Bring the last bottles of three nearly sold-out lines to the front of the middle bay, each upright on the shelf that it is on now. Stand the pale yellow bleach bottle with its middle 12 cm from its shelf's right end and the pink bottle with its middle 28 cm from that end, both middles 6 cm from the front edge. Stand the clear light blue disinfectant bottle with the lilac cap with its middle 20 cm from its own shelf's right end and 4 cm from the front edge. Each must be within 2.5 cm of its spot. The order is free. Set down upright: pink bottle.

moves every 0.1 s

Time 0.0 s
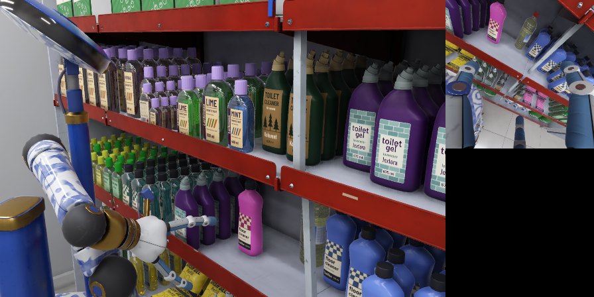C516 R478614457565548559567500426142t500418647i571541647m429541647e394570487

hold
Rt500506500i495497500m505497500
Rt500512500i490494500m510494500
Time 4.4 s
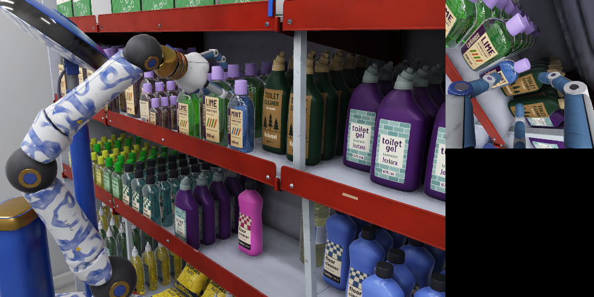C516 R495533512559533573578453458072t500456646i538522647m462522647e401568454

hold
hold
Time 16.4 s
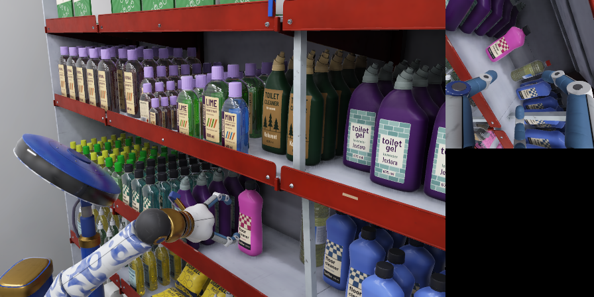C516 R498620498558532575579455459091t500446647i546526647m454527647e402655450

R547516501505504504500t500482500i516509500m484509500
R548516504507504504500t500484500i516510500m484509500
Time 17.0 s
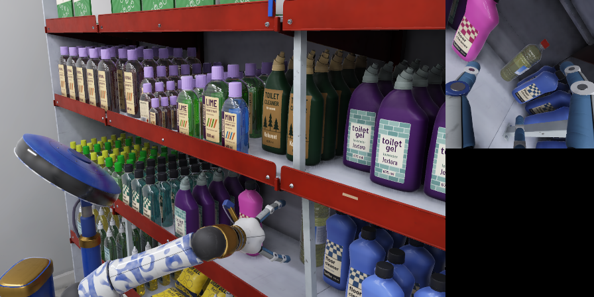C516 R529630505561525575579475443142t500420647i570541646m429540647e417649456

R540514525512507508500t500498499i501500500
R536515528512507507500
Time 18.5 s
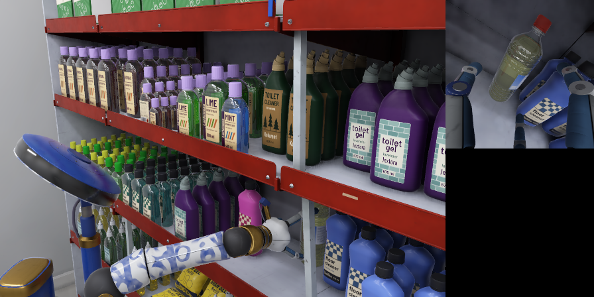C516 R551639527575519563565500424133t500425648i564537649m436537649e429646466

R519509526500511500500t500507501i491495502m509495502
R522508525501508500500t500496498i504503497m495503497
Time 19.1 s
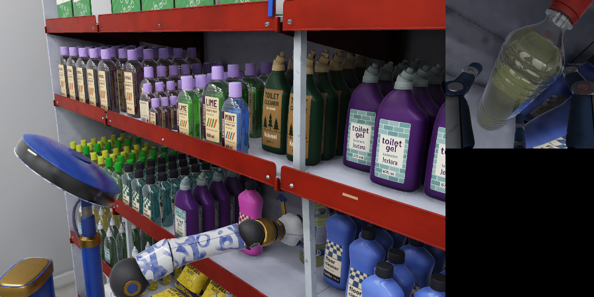C516 R566643540581519555556501417137t500423647i566538647m434538647e440646477

R508500506
R503500502
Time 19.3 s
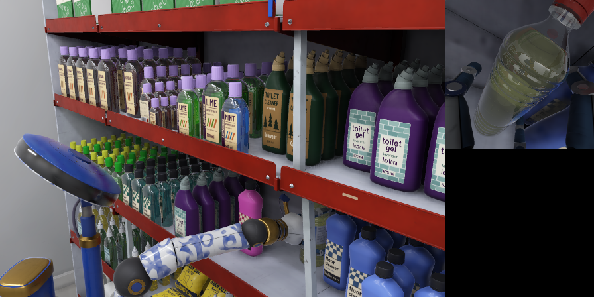C516 R567643541581519555556501417139t500422646i567539647m433539646e443647479

Rm499500500
hold
Rt500505500i498499500m503498500
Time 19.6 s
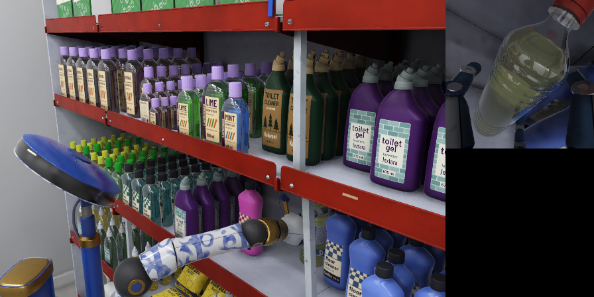C516 R567643541581519555556501417140t500422646i567539647m432539646e443647479

Rt500510500i493496500m508495500
Rt500512500i490494500m511494500
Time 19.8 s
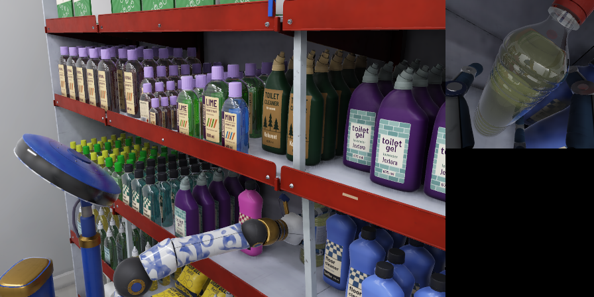C516 R567643541581519555556501417132t500426647i565537647m436537647e443647479

Rt500510500i491495500m511494500
Rt500506500i491495499m499500500
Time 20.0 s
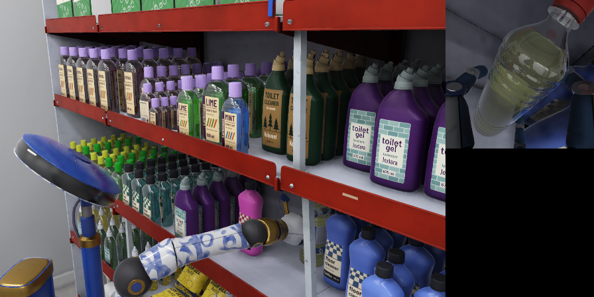C516 R567643541581519555556501417118t500434646i558534647m442534646e443647478

Rt500504500i491495499
Rt500504500i501500500
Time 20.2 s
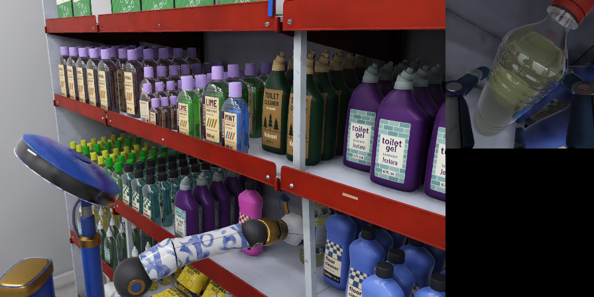C516 R567643541581519555556501417114t500437647i553531646m440535646e443647478

Rt500506500
Rt500499501i494496501m505497501
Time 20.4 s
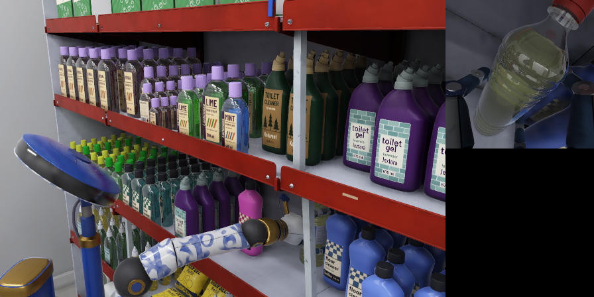C516 R567643541581519555556501417115t500438646i555533647m439536646e443647479

Rt500505501i480487499m517490502
Rt500514501i469481497m528484501
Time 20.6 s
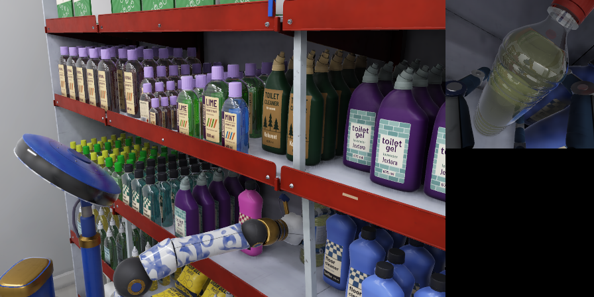C516 R567643540581519555556501417110t500438647i550531647m442534647e443647478

Rt500520500i472482496m527484500
R499499501t500523499i477482495m522484498
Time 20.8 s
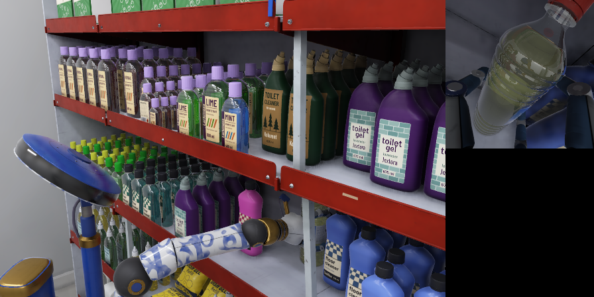C516 R568643540581519555556501417096t500437647i540528647m454531648e443647479

R498494500t500527498i484482496m513484498
R497489499i486481496m510484498
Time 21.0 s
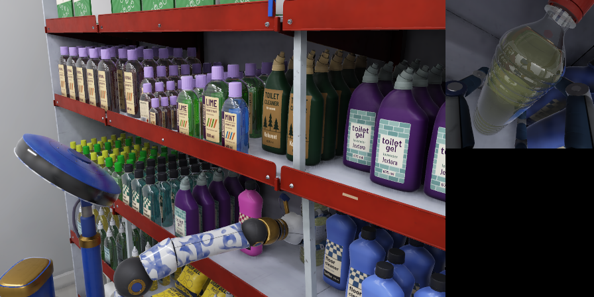C516 R567643541581520555556501417092t500438647i538528646m457530648e443647479

R497486498500500499500t500523498i488480496m508483498
R497486497i493476496m508484498
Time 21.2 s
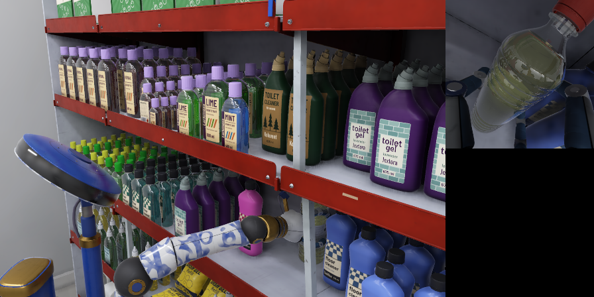C516 R567641541581520555556500417090t500437647i534529646m456527648e443647479

R497489497t500524499i497475497
Ri499475497m508487499
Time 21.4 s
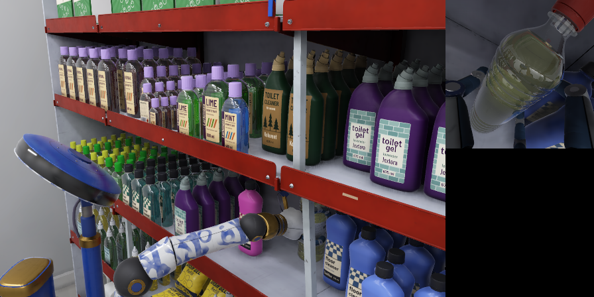C516 R567639540581520555556500417090t500436646i534527646m456526647e442647478

Ri499475497m506487499
hold
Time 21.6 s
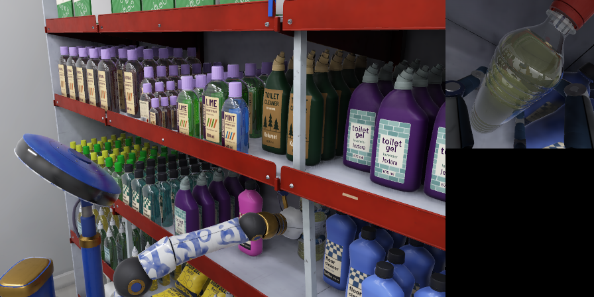C516 R566639540581519555556499417090t500435646i535526646m456526647e442647478

Rm503487499
hold
R499496499i499477497m502486499
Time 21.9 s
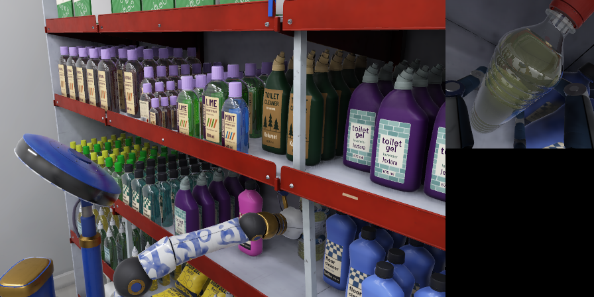C516 R567638540581519555556499417090t500435646i535526646m456525648e442647478

hold
Rm502485499
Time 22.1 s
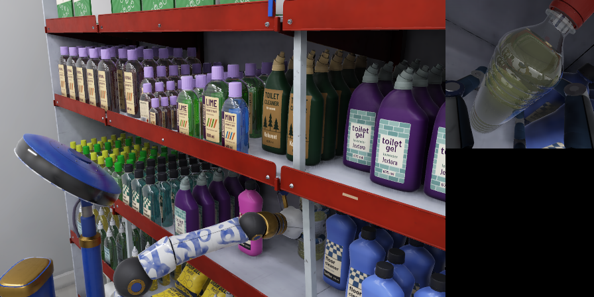C516 R567638540581519555556499417090t500435646i535526646m456525648e442647478

hold
R498498500502500501500
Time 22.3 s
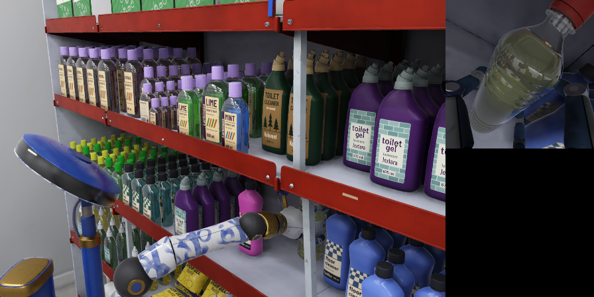C516 R567638540581519555556500417090t500434646i535526646m456524648e442647478

hold
R494497496
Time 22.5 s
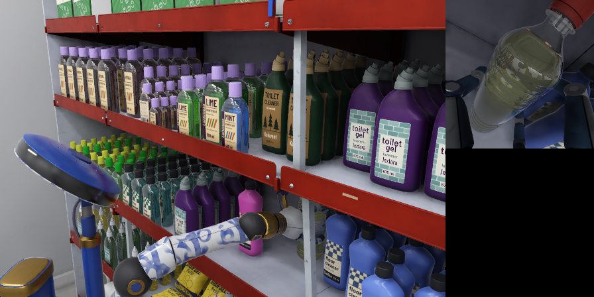C516 R566638540581519555556501417090t500434646i535525646m456524648e442647478

R487497489500501500500
R477497481
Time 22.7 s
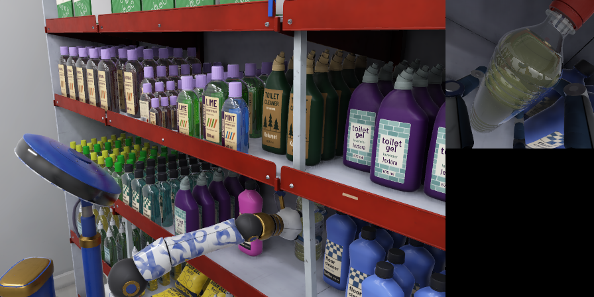C516 R563638537582519554555500417090t500434646i535525646m455524648e440646476

R470497475499501501500
R465497470499501501500
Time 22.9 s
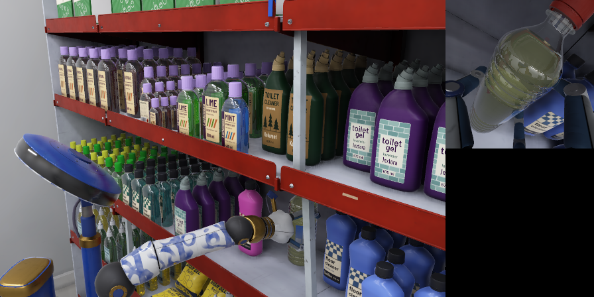C516 R556638531582520554555499416090t500434646i534525646m455524648e433646472

R463498469500502501500
R464498470500502501500
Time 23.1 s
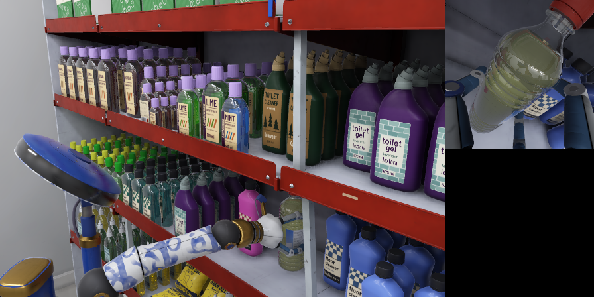C516 R548638524583520552554499416090t500434646i534525646m455524648e425646466

R464498470499501501500
R463498470499501501500
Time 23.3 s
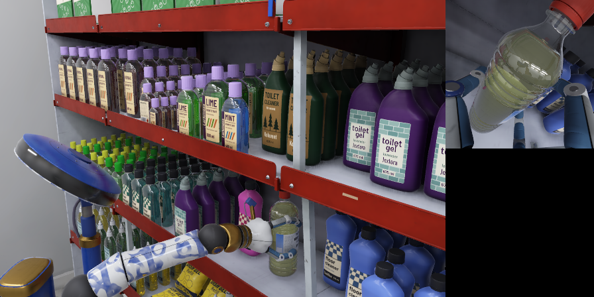C516 R540638518583520551553497415090t500434646i534525646m455524648e417648462

R463497470499501501500
R466498472499501501500
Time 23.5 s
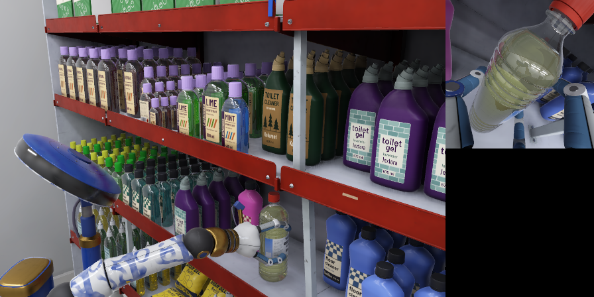C516 R532638512584521551552496415090t500434646i534525646m455524648e409651458

R471499475e474513483
R478501482500501501500e481512483
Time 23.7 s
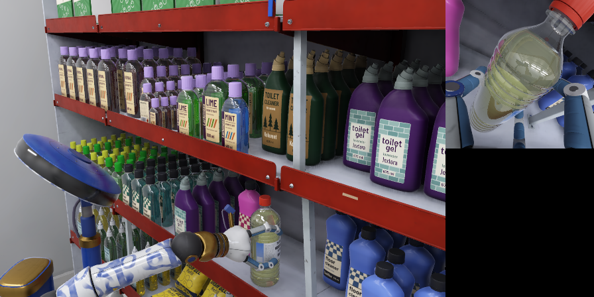C516 R526639507584521550552496415090t500434646i534525646m455524648e403653454

R487505489e488508490
R494508496e493504495
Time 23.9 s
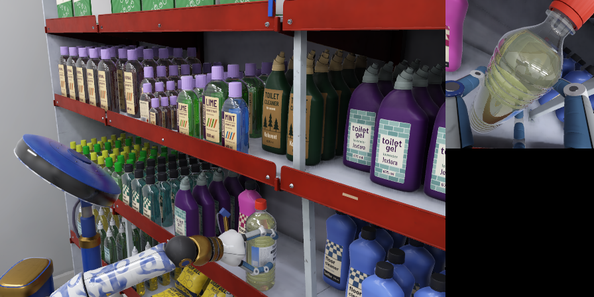C516 R524641505584522549551496414090t500434646i534525646m455524648e400655452

R498509499
R499508500500500500500t500514501i500489499m503495499
